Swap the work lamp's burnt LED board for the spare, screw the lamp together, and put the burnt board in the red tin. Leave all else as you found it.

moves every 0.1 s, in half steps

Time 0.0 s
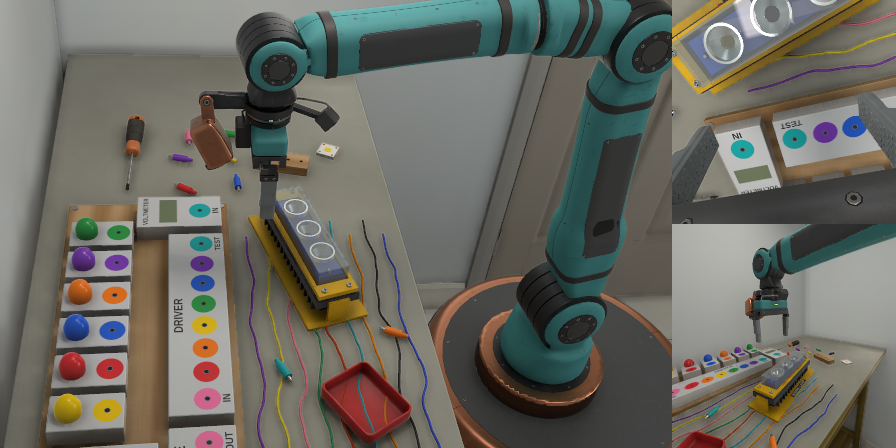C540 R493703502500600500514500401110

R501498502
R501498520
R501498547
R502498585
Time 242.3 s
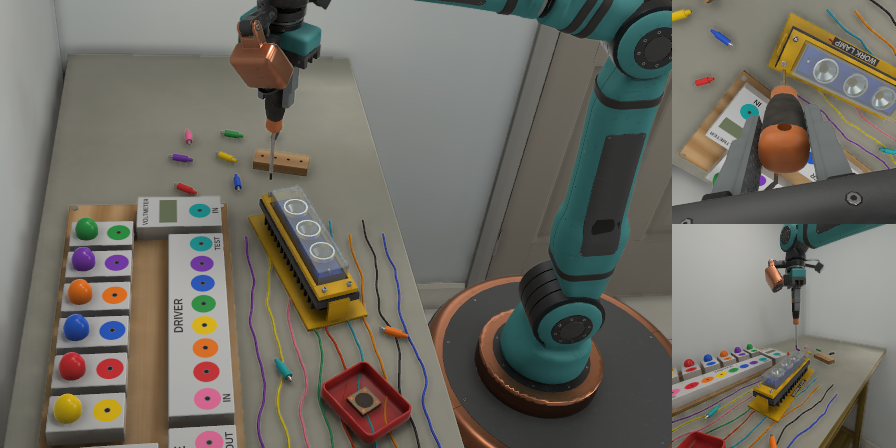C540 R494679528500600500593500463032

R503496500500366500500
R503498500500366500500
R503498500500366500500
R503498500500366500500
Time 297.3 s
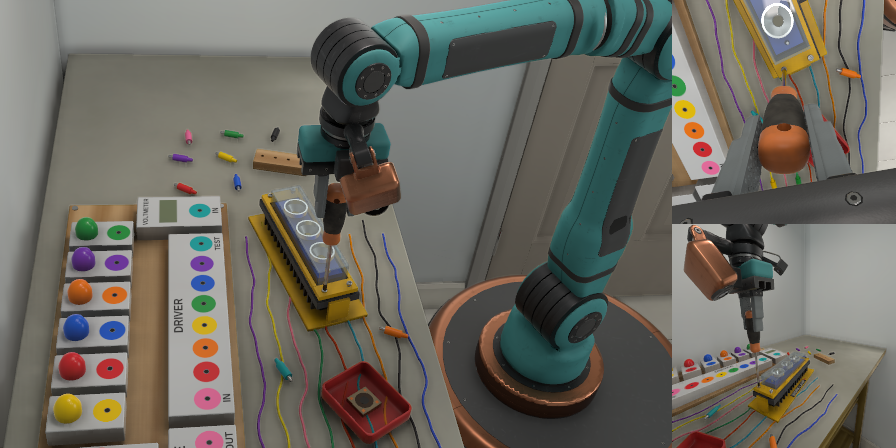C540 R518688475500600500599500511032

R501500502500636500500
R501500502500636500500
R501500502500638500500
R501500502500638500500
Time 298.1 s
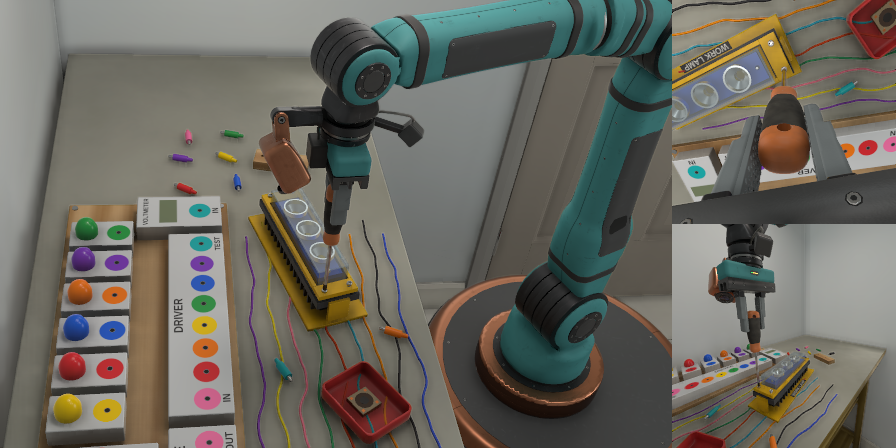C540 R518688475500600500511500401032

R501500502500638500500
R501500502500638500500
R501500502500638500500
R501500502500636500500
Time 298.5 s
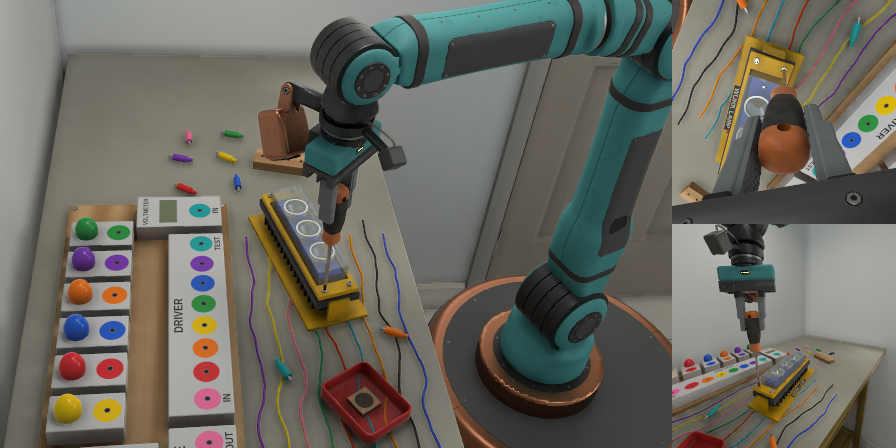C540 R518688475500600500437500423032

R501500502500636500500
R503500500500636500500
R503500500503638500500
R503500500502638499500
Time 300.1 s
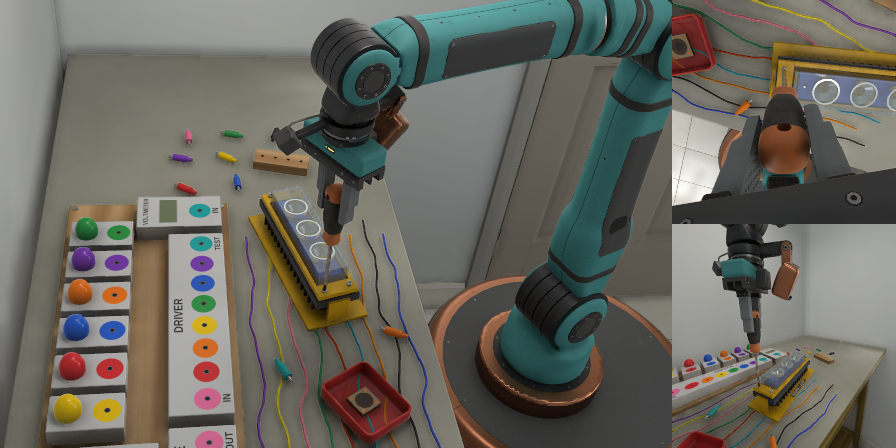C540 R518688475500600500432500573032

hold
R501500502500502500500
R501496502500494500500
R501490502500478500500
R501486502500448500500
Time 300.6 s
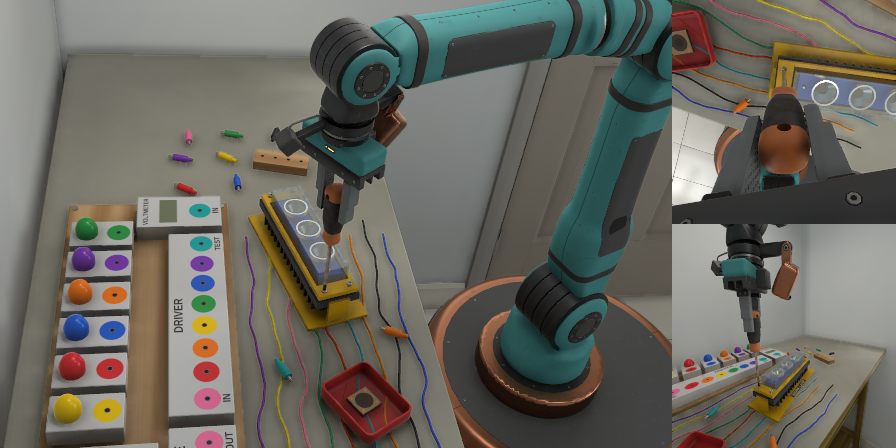C540 R518688475500600500427500568032

R503486503500410500500
R504492502500380500500
R504496502500364500500
R503498500500358500500
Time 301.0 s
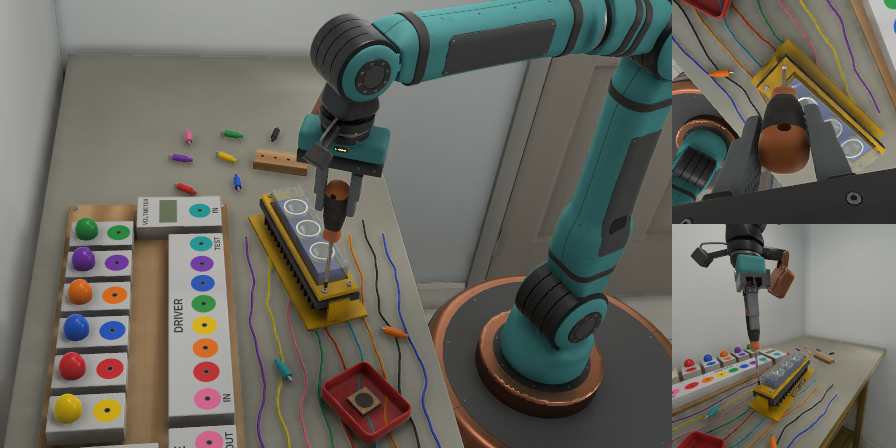C540 R518687475500600500400500507032

R501498502498358501500
R501498502498358501500
R503498503498358501500
R503496503500358500500
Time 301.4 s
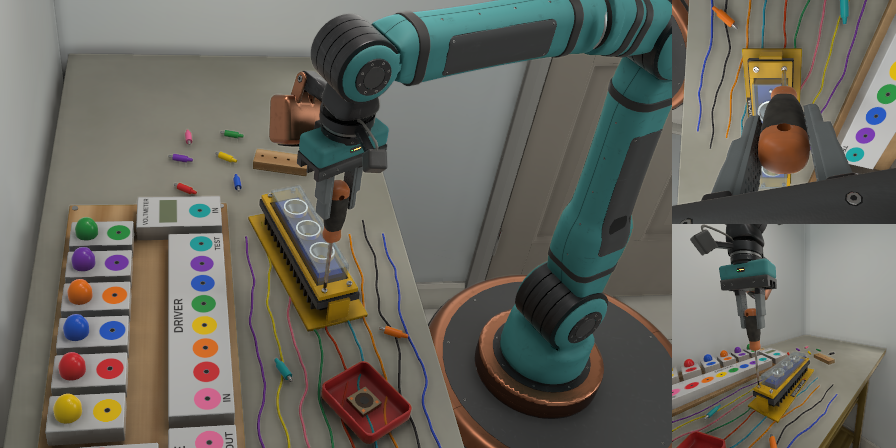C540 R518687475500600500427500431032

R501496502500358500500
R501496502500358500500
R501498502498356501500
R503498503498356501500
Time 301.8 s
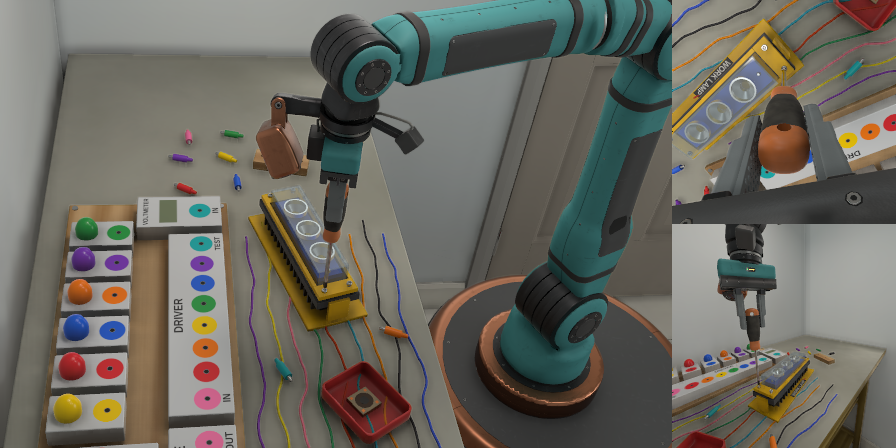C540 R518687475500600500502500400032

R503498503500358500500
R501498502500358500500
R501498502500358500500
R501498502499358498500
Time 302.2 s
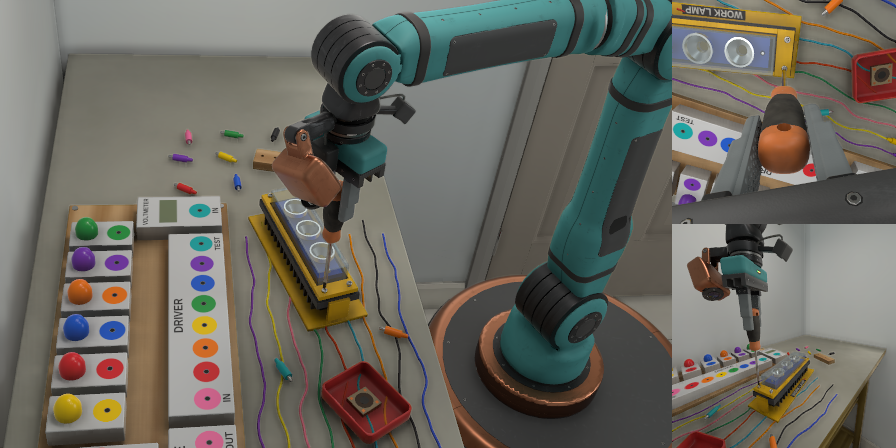C540 R518687475500600500575500434032

R503496503499358498500
R501496502500358500500
R501498502500356500500
R501498502500356500500
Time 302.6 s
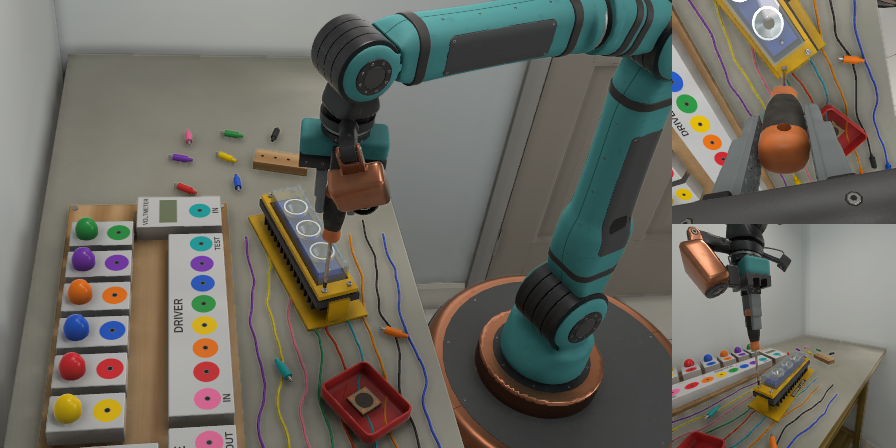C540 R518687475500600500599500512032

R501498502500356500500
R501500502500380500500
R503506500500418500500
R503508500502470499500
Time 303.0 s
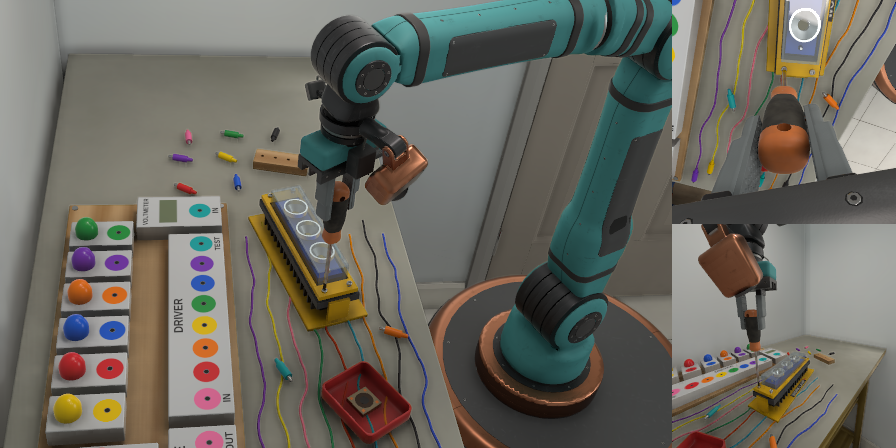C540 R518687475500600500574500567032

R501506502500522500500
R501500502500558500500
R503500503500578500500
R501500502500568500500
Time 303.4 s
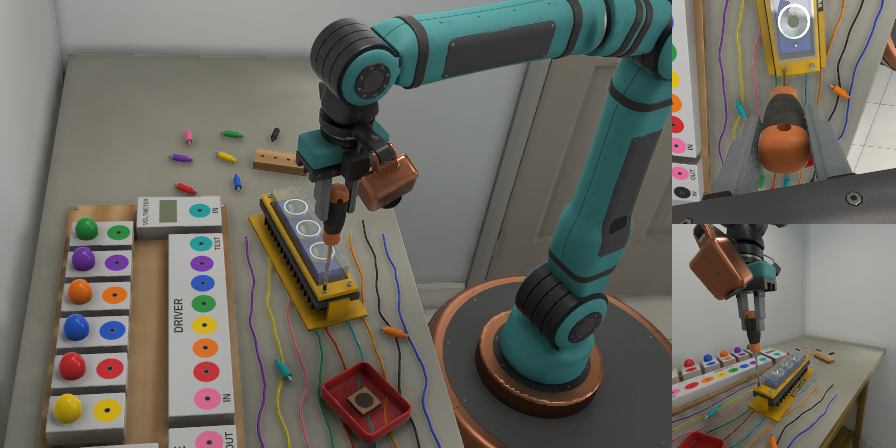C540 R518688475500600500590500544032

R501500502500544500500
hold
hold
hold
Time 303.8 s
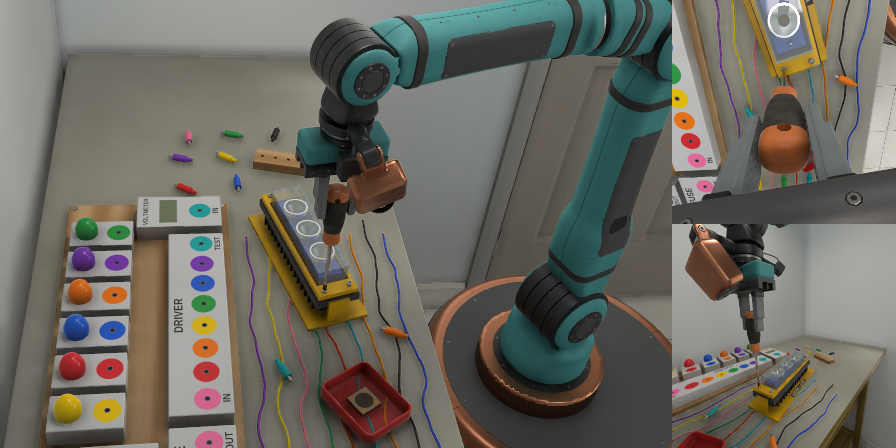C540 R518688475500600500595500532032

hold
R503500503500546500500
R504500502500584500500
R504500502500584500500
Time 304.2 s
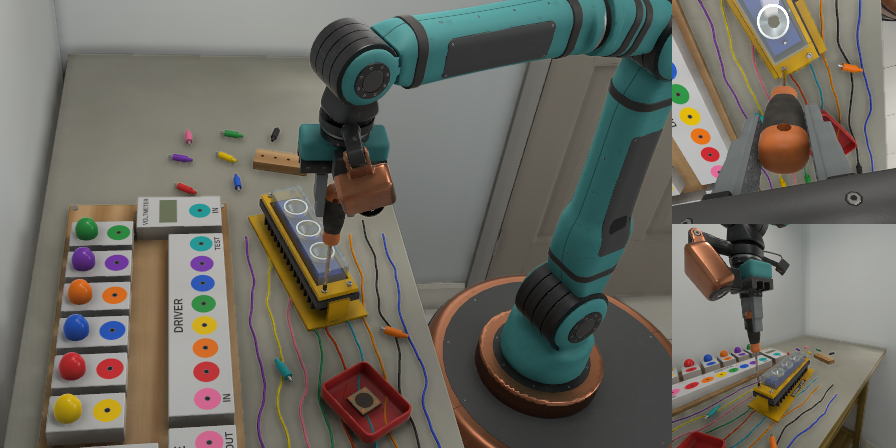C540 R518688475500600500600500505032

hold
hold
R501500502
hold
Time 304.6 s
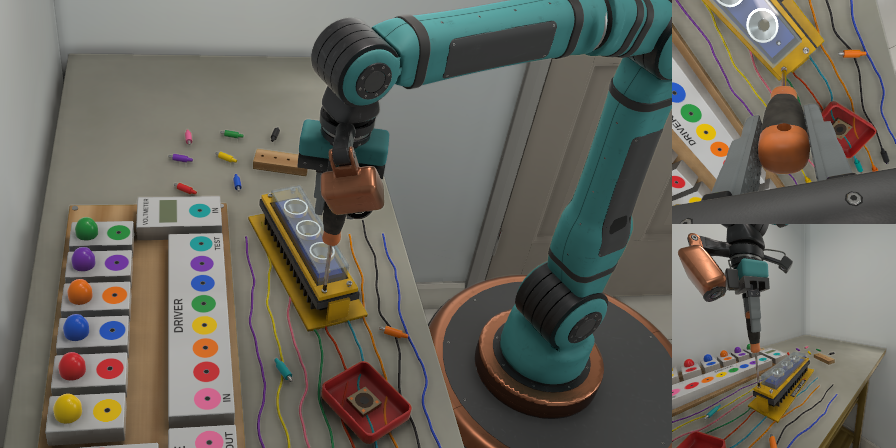C540 R518688475500600500600500492032

hold
R501500502500548500500
R501500502500586500500
R503500500500584500500
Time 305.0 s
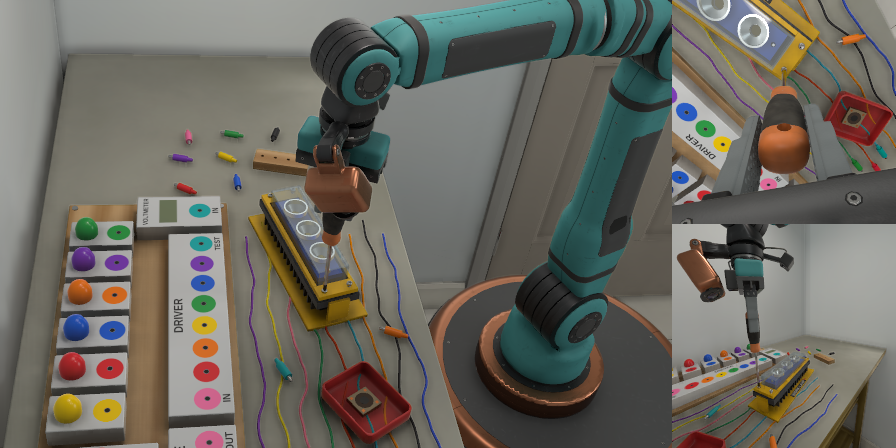C540 R518688475500600500593500464032

hold
R504500502500518500500
hold
hold
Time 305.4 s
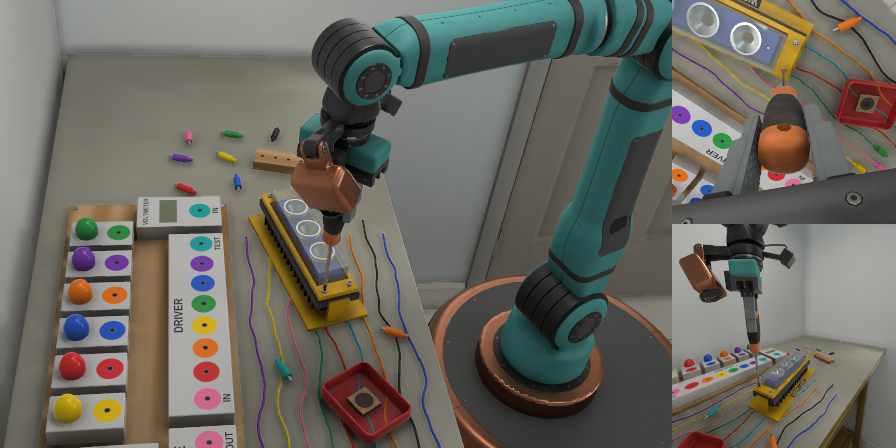C540 R518688475500600500588500452032

R501500502
R501500502502526499500
R501500502502570499500
R501500502500586500500
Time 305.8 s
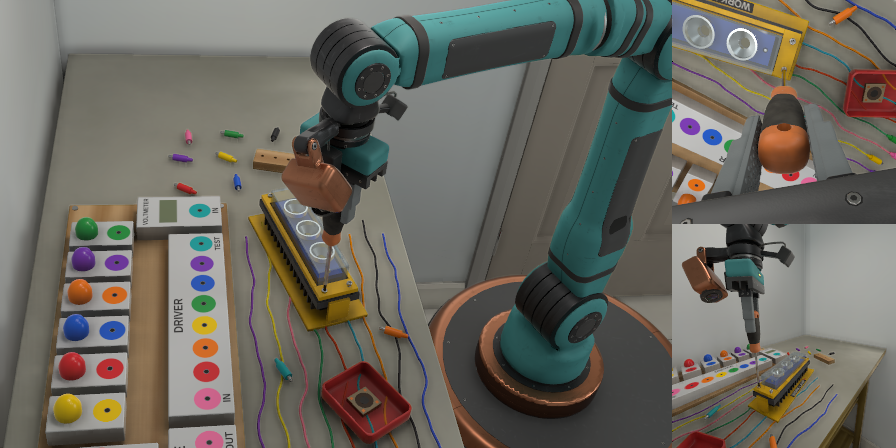C540 R518688475500600500581500441032

R503500503500566500500
hold
hold
hold
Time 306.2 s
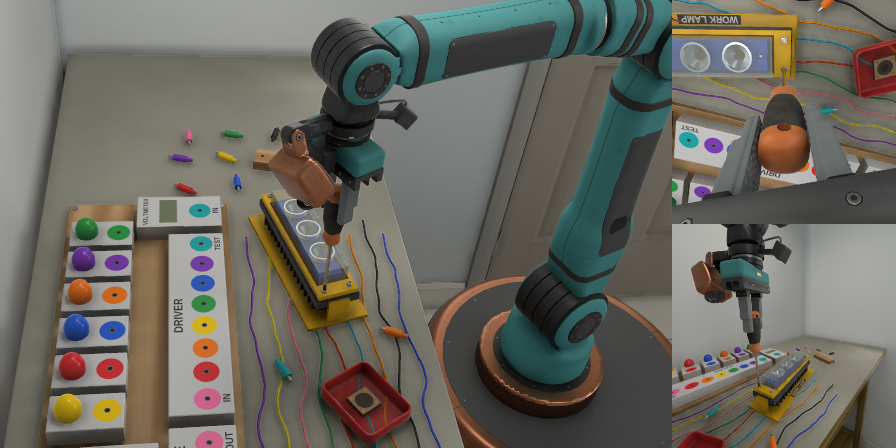C540 R518688475500600500562500421032

hold
R501478502500496500500
R505458503500488500500
R522442510500474500500
R544446520500462500500
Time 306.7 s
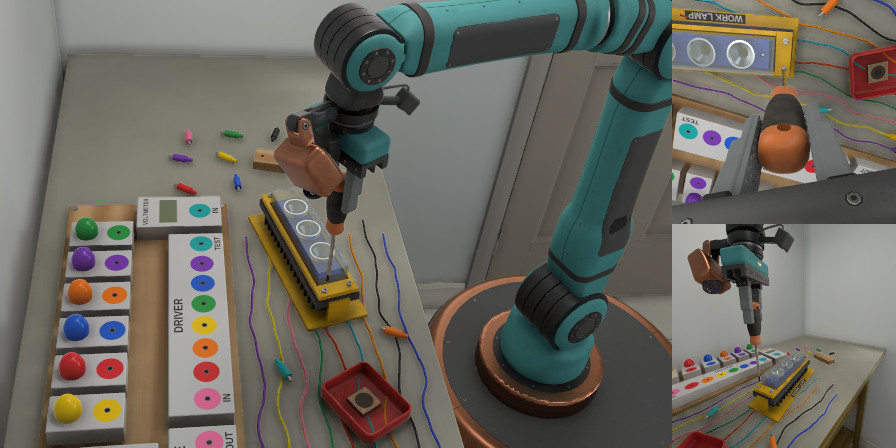C540 R520682476500600500568500427032

R553464525500454500500
R552480524500446500500
R533494517500420500500
R518498508500392500500
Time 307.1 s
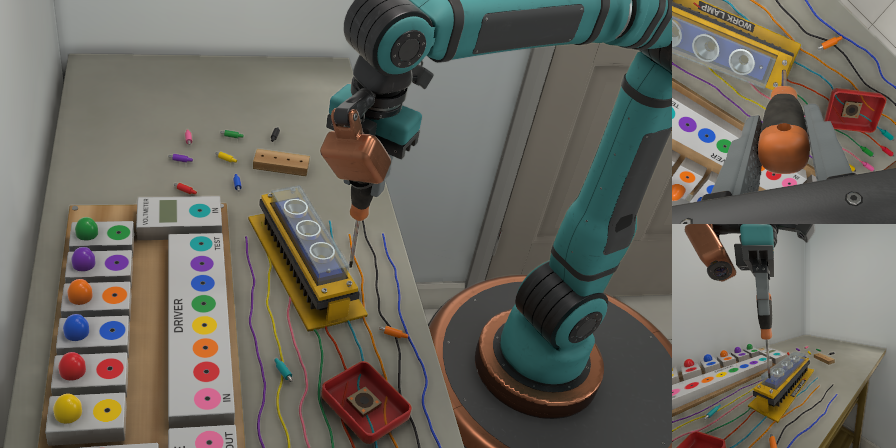C540 R527679479500600500590500457032

R505498503502372499500
R501496502500364500500
R501496502500360500500
R501498502500360500500
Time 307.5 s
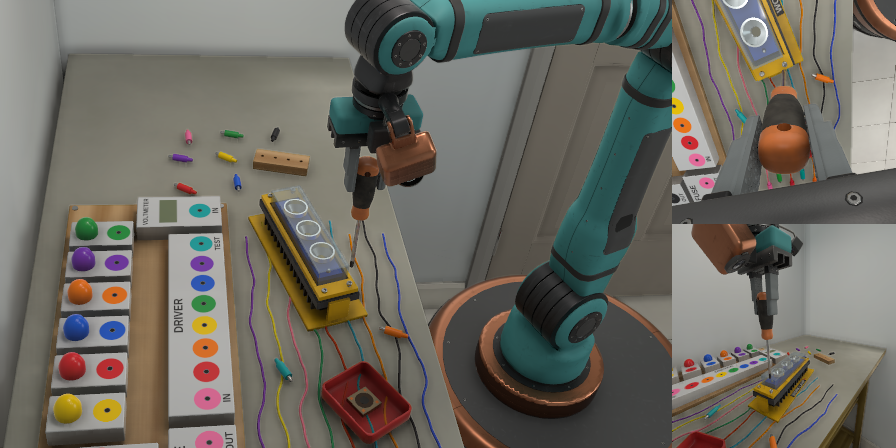C540 R527679480500600500594500534032

R501498502500360500500
R501498502502360499500
R501498502502358499500
R503496500502358499500
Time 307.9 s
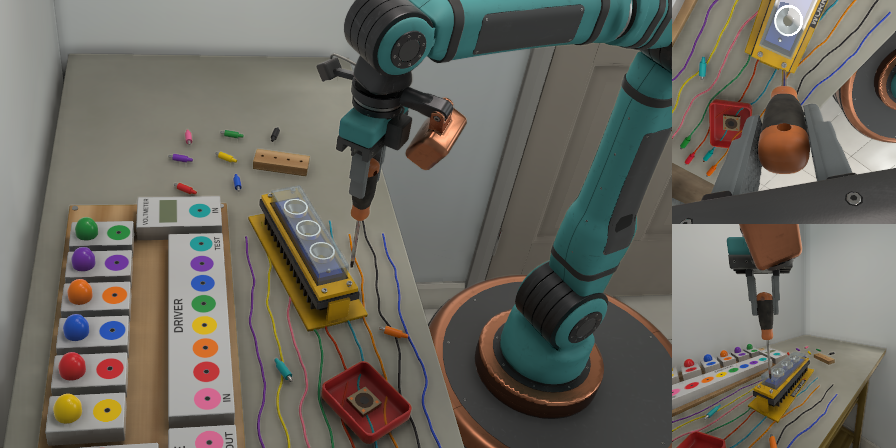C540 R527679480500600500539500592032

R503496500500358500500
R504496502500368500500
R503498503500406500500
R501498502500450500500
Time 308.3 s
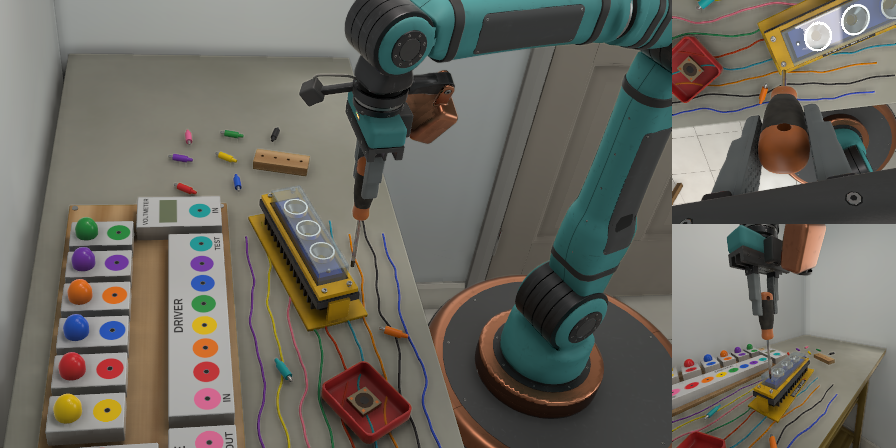C540 R528679480500600500471500596032

R501498502
hold
hold
hold
R501498502500498500500
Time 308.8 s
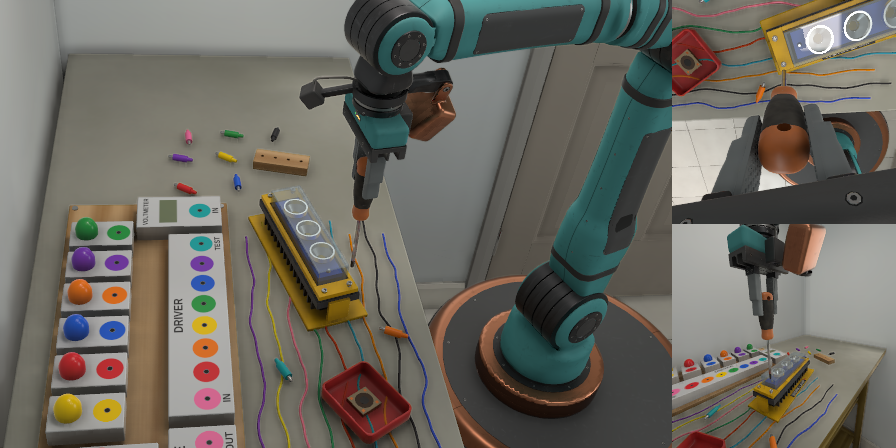C540 R527679480500600500468500595032

R501500502
R501518502
R503534503
R503540503
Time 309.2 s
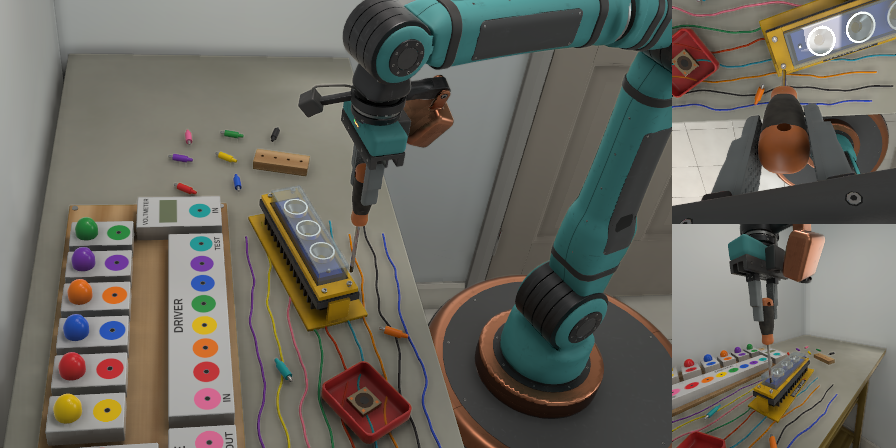C540 R527683480500600500467500594032

R503532503
R501520502
R501514502500508500500
R503508500500544500500
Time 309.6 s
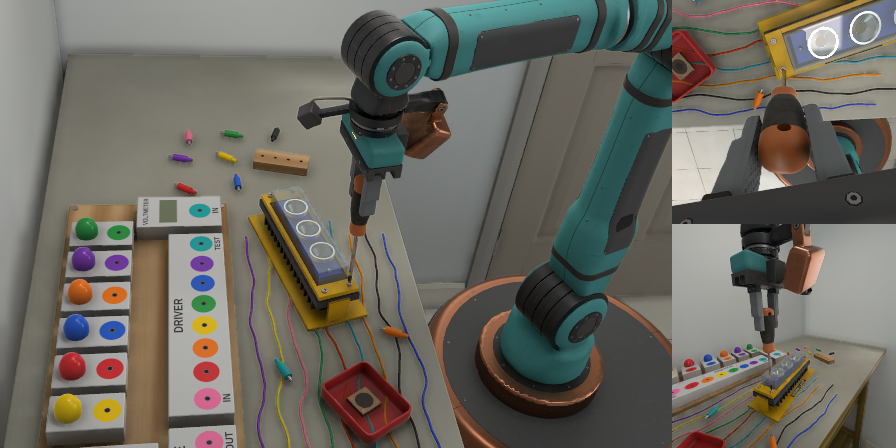C540 R527687480500600500469500595032

R504502502500586500500
R503500503500618500500
R503500503500630500500
R503500503500634500500
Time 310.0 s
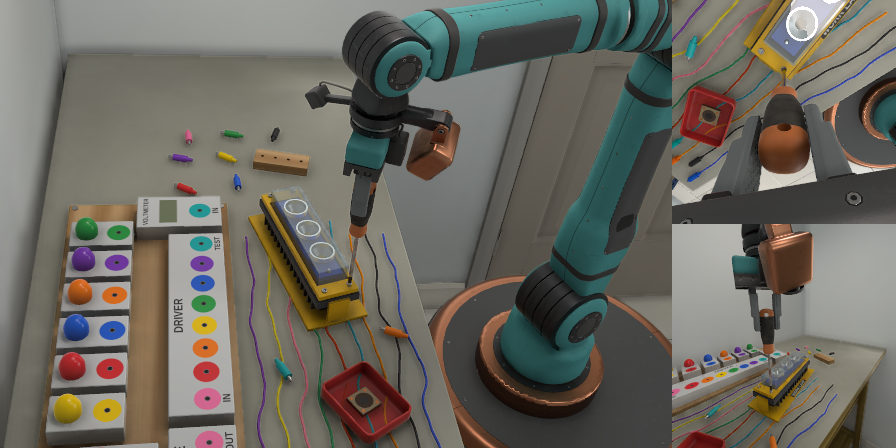C540 R528687480500600500534500594032

R503500500502634499500
R503498500500634500500
R503498500500634500500
R504498502500634500500
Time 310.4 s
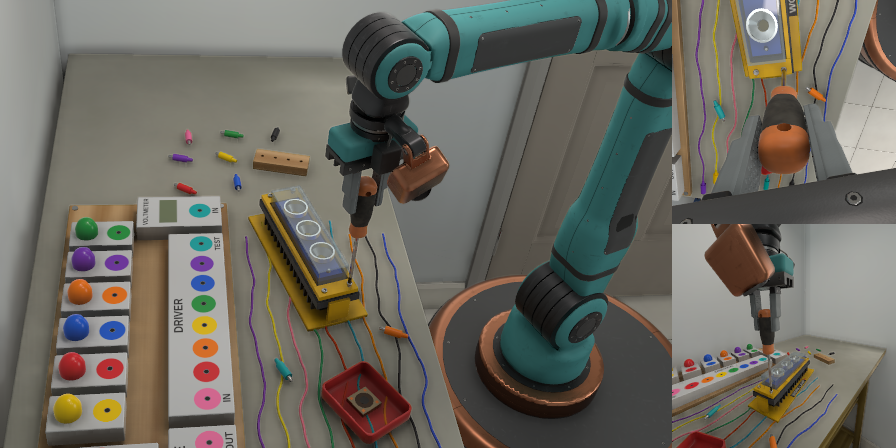C540 R528688480500600500590500543032

R504498502500634500500
R501498502500634500500
R501500502500634500500
R501500502500636500500
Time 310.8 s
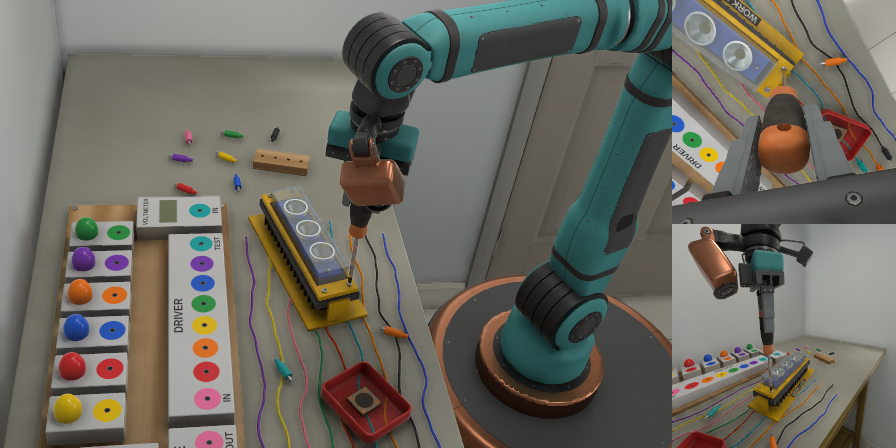C540 R528688479500600500594500466032

R503500500500636500500
R503500500500634500500
R501500502500634500500
R501500502500634500500
